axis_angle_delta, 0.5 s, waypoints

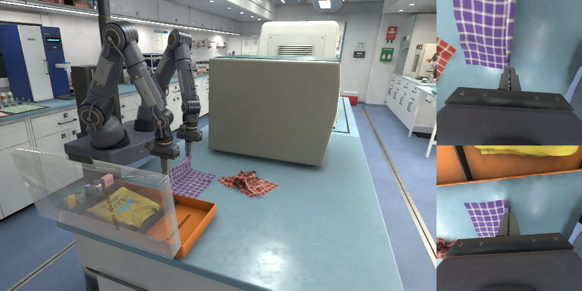R 361 -173 95, -3 5 -100, -100 1 4, 2. L 358 31 96, -4 -8 -100, -100 0 4, 2. Base. Camera 932 -1031 579, -35 87 -34, 93 38 2

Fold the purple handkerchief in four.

right position: 5.9 0.0 -1.1; rotation: 0.07 1.00 0.03 5.0; gripper: 0.0
left position: 7.2 0.1 -1.2; rotation: -0.01 0.99 -0.11 4.8; gripper: 0.0
